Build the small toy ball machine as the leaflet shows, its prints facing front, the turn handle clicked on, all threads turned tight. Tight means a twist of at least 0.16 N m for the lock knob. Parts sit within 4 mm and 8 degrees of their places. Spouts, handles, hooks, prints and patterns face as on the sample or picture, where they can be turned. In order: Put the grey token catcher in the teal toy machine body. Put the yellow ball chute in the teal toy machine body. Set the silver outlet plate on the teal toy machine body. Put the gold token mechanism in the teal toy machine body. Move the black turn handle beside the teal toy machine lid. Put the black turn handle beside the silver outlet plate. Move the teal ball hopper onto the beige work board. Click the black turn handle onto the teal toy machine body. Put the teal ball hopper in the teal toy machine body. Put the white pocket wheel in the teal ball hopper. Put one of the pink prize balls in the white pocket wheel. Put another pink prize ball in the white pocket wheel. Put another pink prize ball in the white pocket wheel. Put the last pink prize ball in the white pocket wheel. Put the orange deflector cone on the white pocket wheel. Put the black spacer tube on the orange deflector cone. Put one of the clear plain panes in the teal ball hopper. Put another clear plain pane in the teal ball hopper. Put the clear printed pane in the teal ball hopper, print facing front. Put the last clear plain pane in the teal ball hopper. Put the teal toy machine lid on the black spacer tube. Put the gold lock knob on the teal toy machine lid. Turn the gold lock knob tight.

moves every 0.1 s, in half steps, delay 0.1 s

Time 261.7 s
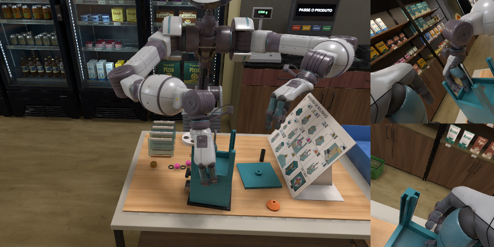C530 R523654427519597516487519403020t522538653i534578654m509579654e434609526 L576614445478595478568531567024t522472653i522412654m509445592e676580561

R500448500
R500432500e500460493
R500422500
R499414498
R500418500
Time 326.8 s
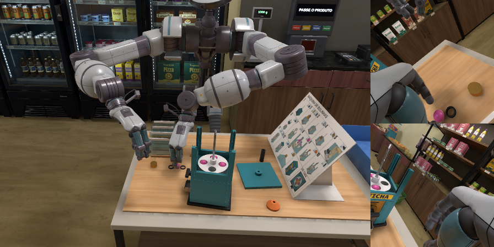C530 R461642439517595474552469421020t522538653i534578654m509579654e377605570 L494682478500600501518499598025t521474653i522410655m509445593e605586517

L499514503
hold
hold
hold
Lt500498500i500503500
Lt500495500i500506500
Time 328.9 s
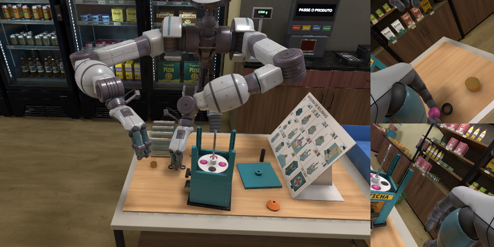C530 R461641439517595474552469421020t522538653i534578654m509579654e377605570 L494685478500600500518500598009t521464653i524424654m509445586e605587517

Lm500500496
hold
L500498500m500500496
L500486500
L501470497500498500500
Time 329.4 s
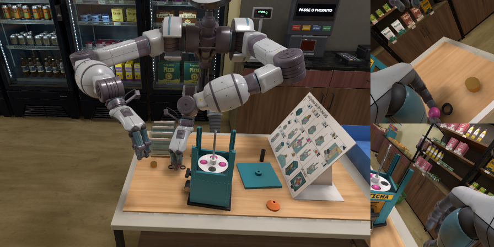C530 R461641439517595474552469421020t522538653i534578654m509579654e377605570 L493685478500600500518500598009t521464653i524424654m509445580e605587517

L501446497499492498500e491464501
L501428497500484496500e488450500
L501410490499480494500e479442501
L506406482500476493500e485442502
L508396467500476493500e482438504
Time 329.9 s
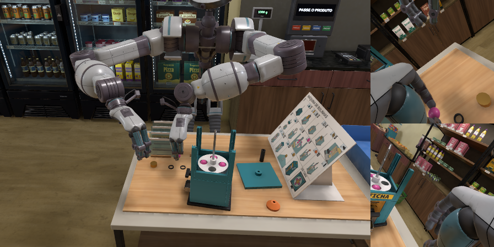C530 R461641440517595474552469421020t522538653i534578654m509579654e377605570 L494668477503600499507500600009t521464653i524424654m509445580e604578517

L515402458502476492500e480442505
L517404447500474493500e481442507
L520412441500474493500
L522420433500476493500
L525424426500476493500
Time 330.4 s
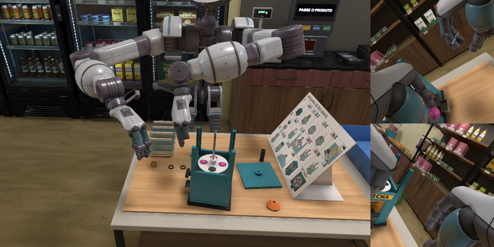C530 R461641439517595474552469421020t522538653i534578654m509579654e378604570 L499641463509600502482500598009t521464653i524424654m509445579e599562519

L528430422500474493500e472468503
L529432421500476493500e467470504
L534434421500476493500e467474504
L539434422502476492500e470480504
L551440427502474492500e474484504
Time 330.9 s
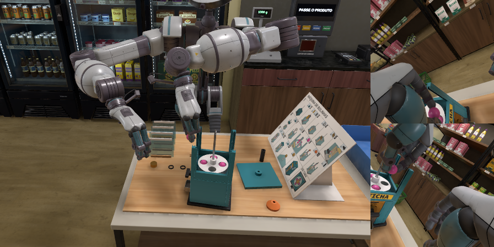C530 R461641439517595474552469421020t522538653i534578654m509579654e377605570 L508623443514599506461499592009t521464653i524424654m509445579e591556519

L562452437501474495500e485488502
L569494456501476495500e500500500
L567542476501476495500
L548580487503476493500
L525592492503476493500
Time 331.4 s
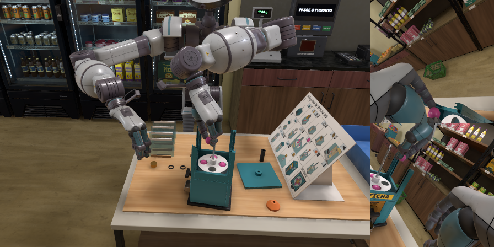C530 R462641440517595474552469421020t522538653i534578654m509579654e377605570 L523623433516598512443499582009t521464653i524424654m509445579e590556519

L507594496503480493500e469548488
L502580499501482495500
L500558500500486496500
L501540502501490497500
L501520502
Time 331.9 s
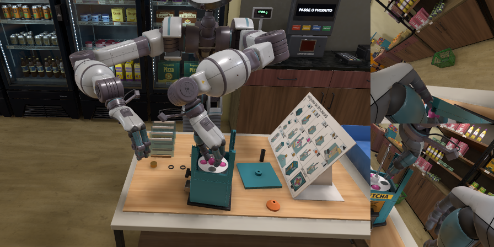C530 R461641439517595474552469421020t522538653i534578654m509579654e377605570 L525643432517597517430500571009t521464653i524424654m509445579e584568516

hold
hold
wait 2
L501506502
L502512503
L502516503
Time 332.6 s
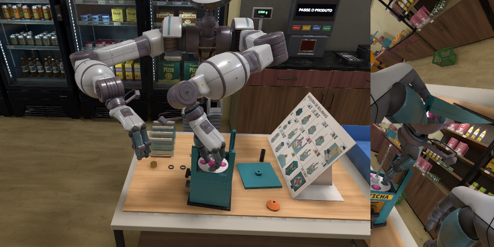C530 R461641439517595474552469421020t522538653i534578654m509579654e377605570 L525645433518597517429500571009t521464653i524424654m509445579e583570516

L501512502
L500512500
L500508500
L500506500
hold
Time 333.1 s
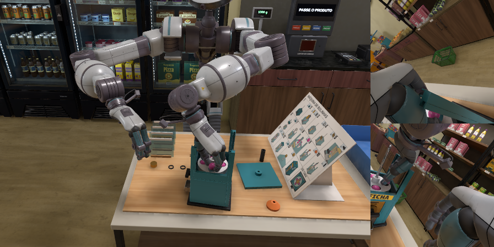C530 R461641439517595474552469421020t522538653i534578654m509579654e377605570 L526648433517597517429500571009t521464653i524424654m509445579e584572516

hold
hold
hold
hold
hold
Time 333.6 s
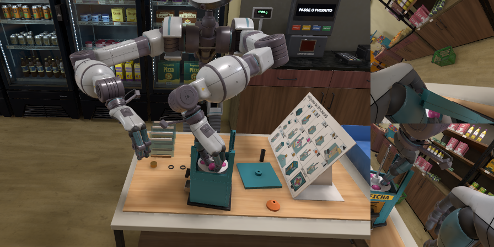C530 R461641439517595474552469421020t522538653i534578654m509579654e377605570 L526648433517597517429500571009t521464653i524424654m509445579e584572516

hold
L500500500500500500500t501496499i501504499
Lt500499500i500501500
Lt500501500i500499500
hold
Lt500501500i500499500
Lt500501500i500499500
Lt500503500i499497500
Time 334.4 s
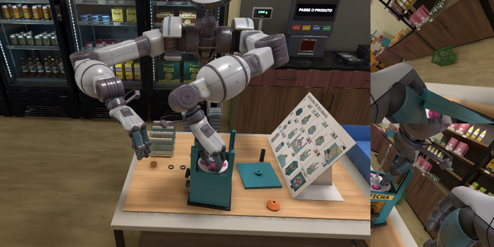C530 R461641439517595474552469421020t522538653i534578654m509579654e377605570 L526648433517597517429500571012t521466653i524422655m509445579e584572516

Lt500503500
Lt501503500
hold
hold
hold
L498494501
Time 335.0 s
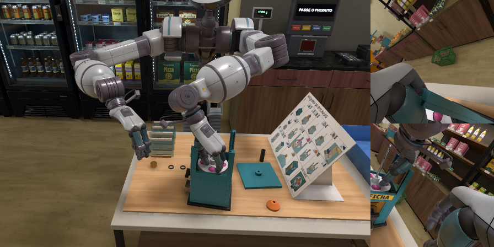C530 R462641439517595474552469421020t522538653i534578654m509579654e377605570 L526648433517597517429500571017t522469653i523419655m509445579e584572516

L498480501
L500460500t499500500e500474504
L500442500i500499500m500500502e500462507
L500424500t500498500i500498500m500501507e498454508
L500412500i500498500m500500507
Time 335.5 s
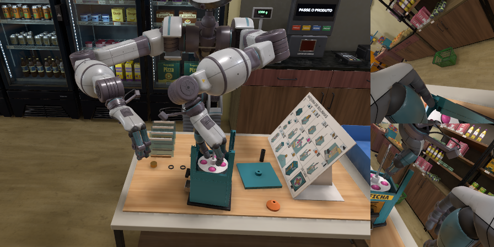C530 R461641439517595474552469421020t522538653i534578654m509579654e377604570 L525637433517597517429500571017t521469653i523418655m509445582e584565517

L500412500i500498500m500500506
L500424500
L502450499m500500503
L502476499m500500503
L500494500
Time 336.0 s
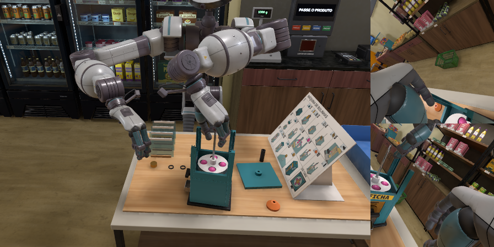C530 R461641439517595474552469421020t522538653i534578654m509579654e377605570 L525621433517597517429500571016t522468653i523416655m509446589e584559518

Lm500500503
hold
Lt500502501i500498501
Lt499511502i498487502
Lt499527503i498475502m500500501
Lt501534500i499463498
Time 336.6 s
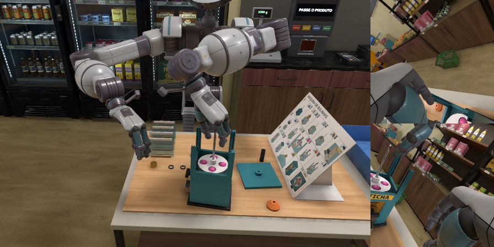C530 R461641439517595474552469421020t522538653i534578654m509579654e377605570 L525621433517597517429500571026t521474655i522408656m509446592e584558518

Lt501534496i500469496
Lt501522496i501480496
hold
hold
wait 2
Re500498500 Le496484505
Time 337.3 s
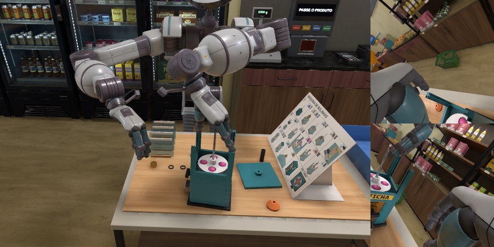C530 R461641439517595474552469421020t522538653i534578654m509579654e377605570 L525621433517597517429500571085t522513652i522371653m509446593e584558518

Le487464510
Le478450514
L498500501e477450516
Le475452517
Le474452518
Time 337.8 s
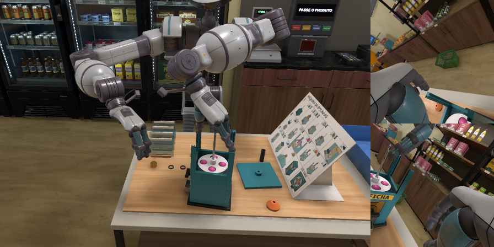C530 R461642440517595475552469421020t522538653i534578654m509579654e377605570 L525621434517597517429500571085t522514652i522371653m509446593e580550521

Le469454519
L502498499
hold
hold
L502502499
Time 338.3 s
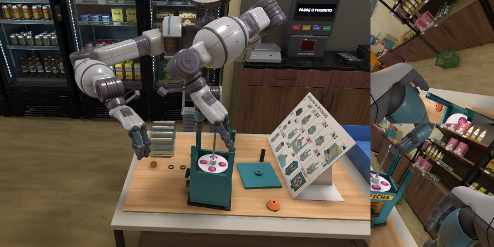C530 R461641440517595474552469421020t522538653i534578654m509579654e377604570 L525621433517597517429500571085t522514652i522371653m509446593e575541524

hold
Lt500495501
R509494495500494500500 L503484498498500501500t500492501i500504501
R521488488500486500500 L509464492496500505500t499489501i499507502e526496501
R535482476500476500500 L531462474492498507500t499489500i499509501e549516491
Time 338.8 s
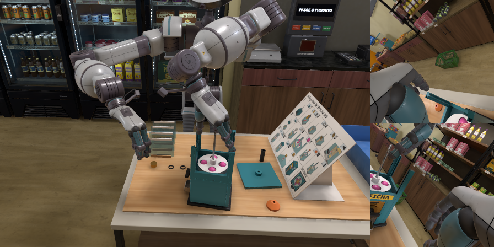C530 R462641439518595475553469421020t522538653i534578654m509579654e378604569 L525620433517597517429500571080t522509653i522372653m509446593e576541524

R547480469500470500500 L559482455490498511500t500489500i500510501e566530486
R554480462500466500500 L583514452488498512500t500489500i500510500e581526491
R558476460500464500500 L594536466488498512500t500490500i500510500e601528497
R559474462500464500500 L598554487488496512500t500490496i500511500e616536502
R559470462500464500500 L597556502487496513500t501490489i500511495
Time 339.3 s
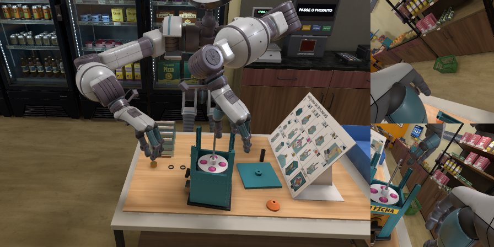C530 R475635431524595481574469441020t522538653i534578654m509579654e392607552 L543620424508599508428500569053t521491653i521389655m509446593e600548523

R560472461500462500500 L594558513487498513500t502489484i501511490
R560472461498462501500 L593564518487498513500t502493486i502510485
R560474461498462501500 L589572519487498513500i501504492e603524527
R559474459501464502500 L580580517488498512500i501503492
R554476462501466502500 L568586515488498512500t500499499
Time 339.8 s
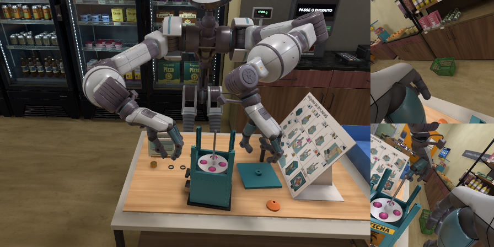C530 R491628421530595490590469469020t522538653i534578654m509579654e417604533 L566637427497600495426501568032t524478636i523405641m509446593e628555529

R546480467501470502500 L560596515488496512500e570550518
R537484475500478500500 L547600511487496513500i500500499e556550515
R526486482500484500500e573466470 L536604509487498513500e544552511
R513496490499490503500 L524606509488498512500e531558505
L514592503488498512500e524554504
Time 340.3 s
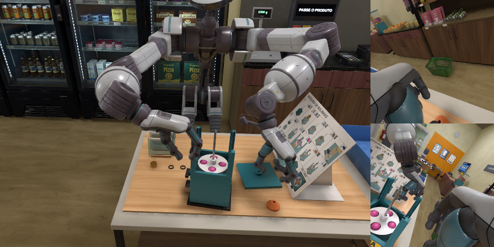C530 R501624415531595497594468489020t522538653i534578654m509579654e439596522 L579662429487598485425500566030t524477635i524406637m509446593e641568532

L507588508491498508500e514552501
L504566502492498507500e510538501
L500538500
L501518502497500502500
hold
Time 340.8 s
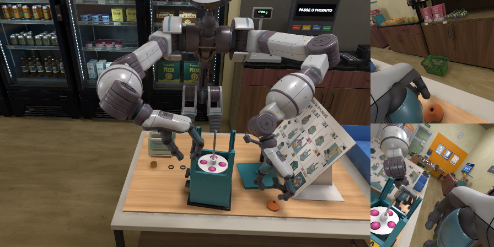C530 R501624414530595497595469490020t522538653i534578654m509579654e440596522 L580679430481596479424500565030t524477635i524406637m509446593e643577532

hold
L513512490
R500500500 L521528480
L520544483
L511548491500498500500e491524494
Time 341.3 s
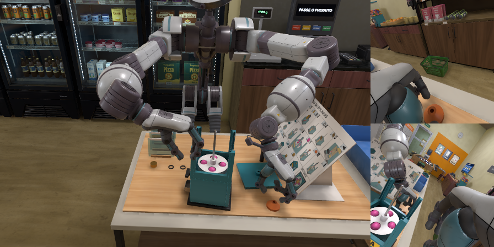C530 R501624415530595497595469490020t522538653i534578654m509579654e440596522 L582681428481596478424500565030t524477635i524406637m509446593e644579532

L503540498e488520491
L502524499e492510495
hold
L499504503
hold
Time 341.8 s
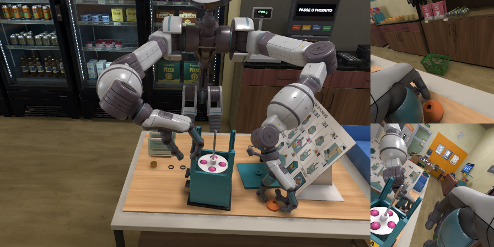C530 R501624414530595497595469490020t522538653i534578654m509579654e440596522 L584690427481596477424500564030t524477635i524406637m509446593e642583531

L500502500
hold
hold
L499504498t500498498i500503498
L499506498t500496498i501505498
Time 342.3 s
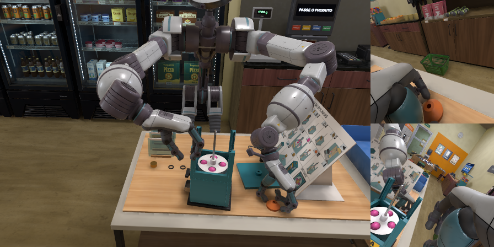C530 R501624414530595497595469490020t522538653i534578654m509579654e440596522 L584690427481596477424500564030t524477635i524406637m509446593e642584531

L500506500
L500502500i500504500
Lt500501501i500501500
Lt500499501i500503499m500500497
Lt501496500i501505498m500501496
hold
L500500500t500494498i501506499m500500496
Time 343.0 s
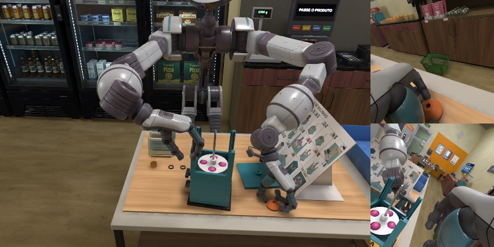C530 R501624414530595497595469490020t522538653i534578654m509579654e440596522 L584691427481596477424500564025t524474634i525411635m509446590e642584531

L500486500m500500496
L499470498i501506499m500500496
L499444498m500500496e510468508
L500428500501500502500e511456510
L500406500m500500496e517448516
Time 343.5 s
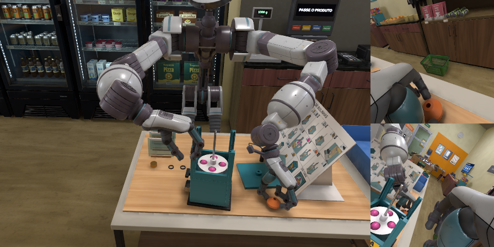C530 R501624414530595497595469490020t522538653i534578654m509579654e440596522 L584685427481596477424500565024t524473633i525412635m509446584e643581531

L501398502503500501500e518448517
L498392501503500501500m500499497e516446518
L494392501e509448515
L488390503503502501500e508446516
L482392504504502502500t501495498m500499499e501450513
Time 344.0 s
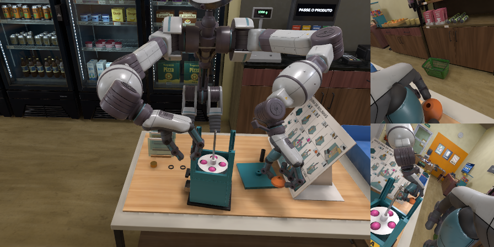C530 R501624414530595497595469490020t522538653i534578654m509579654e440596522 L583659427480596478423499564024t524473634i525412635m509445580e647568536

L470398509e495450510
L458400512501500502500e484448505
L446408514501500502500
L435416516
L422430522503500501500e460464489
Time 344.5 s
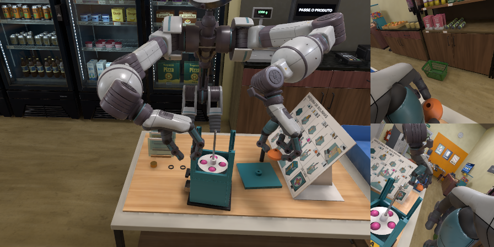C530 R501624414530595497595469490020t522538653i534578654m509579654e440596522 L574633430478595480424496565025t525473633i525411635m509444579e645555538

L414440524503500501500e451462485
L405452525504500502500e447468483
L402464527e441472480
L398480529e437480477
L397486527501500502500e438482479
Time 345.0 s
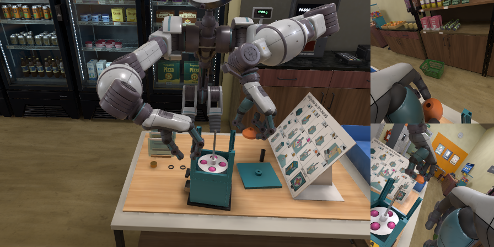C530 R501624414530595497595469490020t522538653i534578654m509579654e440596522 L552618436477595482424494565025t525473633i525411635m509444579e633546534

L408492526e441488480
L424496521e446494481
L444500515e458498485
L461500509501502502500e477498493
L480500505
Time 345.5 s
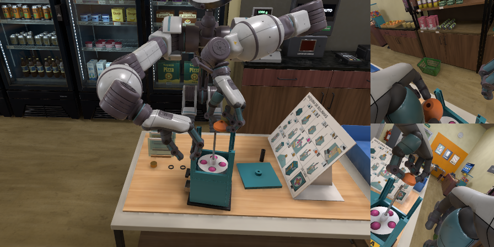C530 R501624414530595497595469490020t522538653i534578654m509579654e440596522 L530616442476595482424493564025t525473633i525411635m509444579e618543529

hold
hold
hold
L500504500499500498500
L500506500497500495500
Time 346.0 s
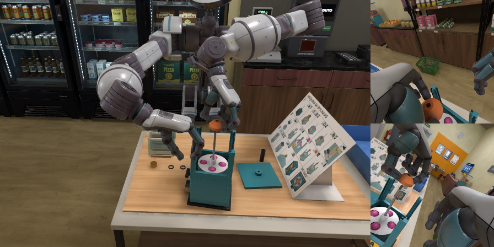C530 R501624414530595497595469490020t522538653i534578654m509579654e440596522 L527616443475595483424492565025t525473633i525411635m509444579e617543529

L498506501496500493500
L498504501494500494500
L499504503494500494500
L501504502497500495500
hold
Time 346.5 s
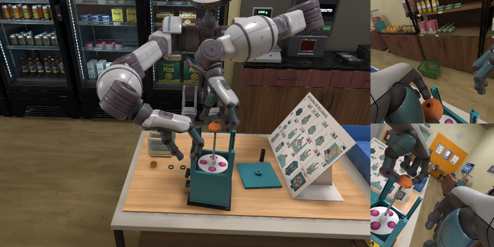C530 R501624414530595497595469490020t522538653i534578654m509579654e440596522 L527617443480596479424498565025t525473633i525411635m509444579e615543528

hold
hold
L500504500
L498506501
L498506501
L500506500
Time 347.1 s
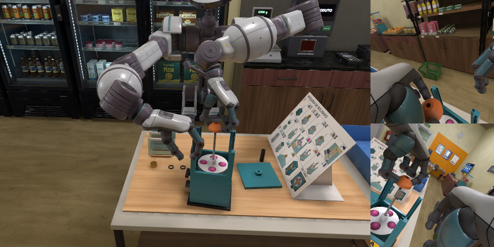C530 R501624414530595497595469490020t522538653i534578654m509579654e440596522 L527618443481596479424500565025t525473633i525411635m509444579e614543528

L500512500
L500518500
L500520500
L500520500e496502498
L500518500
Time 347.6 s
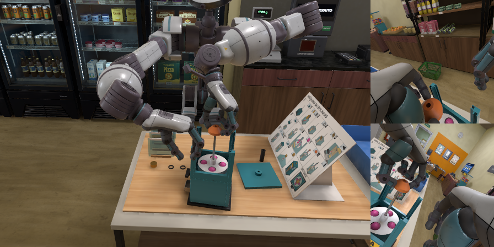C530 R501624414530595497595469490020t522538653i534578654m509579654e440596522 L527622443481596479424500565025t525473633i525411635m509444579e614545527

L500514500
L500512500
L500510500
L500506500
hold
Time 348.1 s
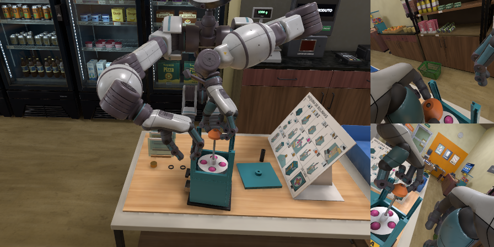C530 R501624414530595497595469490020t522538653i534578654m509579654e440596522 L527625443481596479424500565025t525473633i525411635m509444579e614546527

hold
L500512500
L500530500
L500548500499500498500
L500558500e491524489
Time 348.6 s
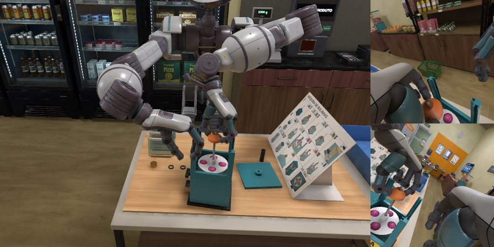C530 R501624415530595497595469490020t522538653i534578654m509579654e440595522 L527630443481596479424500565025t525473633i525411635m509444579e614548526

L500564500e487528487
L500564500e491526489
L500556500500500500500
L501552502
L502536499
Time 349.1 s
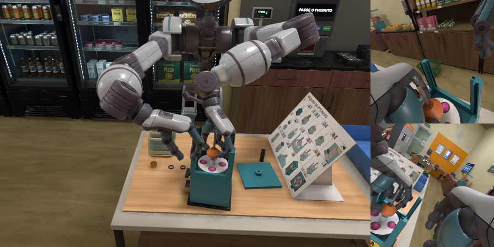C530 R501624414530595497595469490020t522538653i534578654m509579654e439596522 L527645443482596478424501565025t525473633i525411635m509444579e611555523

L502522499
L500510500
hold
hold
hold
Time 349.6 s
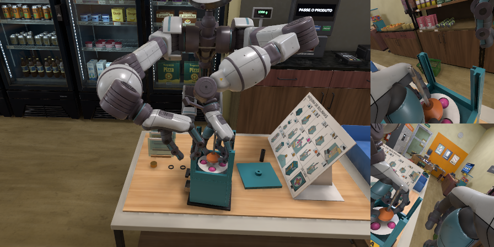C530 R501624414530595497595469490020t522538653i534578654m509579654e440596522 L527649443482596478424501565025t525473633i525411635m509444579e611558522

Lt499496499i500505499
Lt500499500i500502500
Lt500501500i500499500
hold
Lt500501500i500499500
Lt500501500i500499500
Lt500504502i500497500
Lt498505503i499496501
Lt499504503
Lt500500501i500499502m500501506
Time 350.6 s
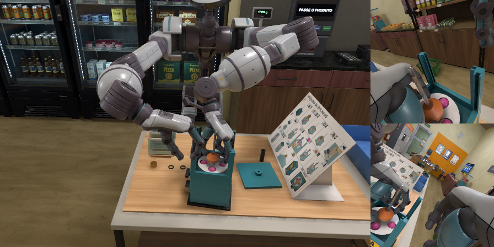C530 R501624414530595497595469490020t522538653i534578654m509579654e440596522 L527649443482596478424501565031t524478635i525407636m509444579e611558522

Li500500501m500502509
Lt500499499m500502509
L500498500m500500507
L500486500m500499505
L500472500
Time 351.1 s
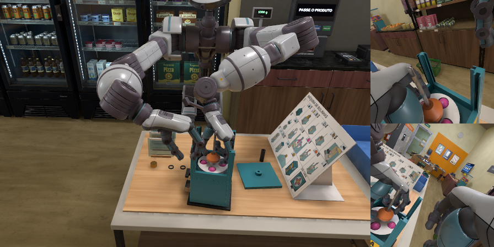C530 R501624414530595497595469490020t522538653i534578654m509579654e440596522 L527649443482596478424501565031t524478636i524406637m509447589e611558522

L500450500m500500502e501470509
L501436502e504458514
L500416500
L500410500
L500418500e504464514
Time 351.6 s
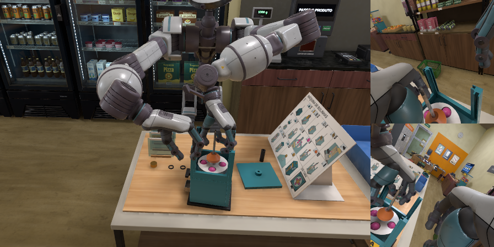C530 R501623414530595497595469490020t522538653i534578654m509579654e440596522 L527636443482596478424501565031t524478636i524406637m509446592e612550525

L500436500e501466513
L499462498
hold
L500500500
hold
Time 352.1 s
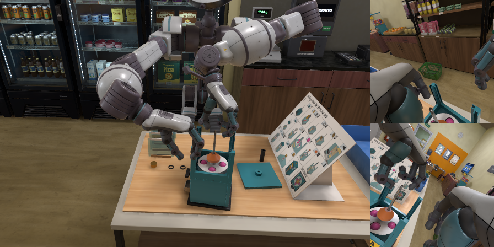C530 R501624414530595497595469490020t522538653i534578654m509579654e440596522 L527622443482596478424500565031t524478636i524406637m509446592e613544527

hold
Lt501502504i499496506
Lt500512513i497485514
Lt499524517i497473516
Lt499531511i499475509
Lt500523504
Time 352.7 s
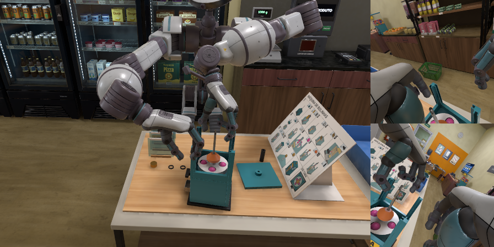C530 R501624414530595497595469490020t522538653i534578654m509579654e440596522 L527622443482596478424500565052t524490648i521389652m509446592e613544528

Lt499511500i501492499
Lt498505499
hold
hold
hold
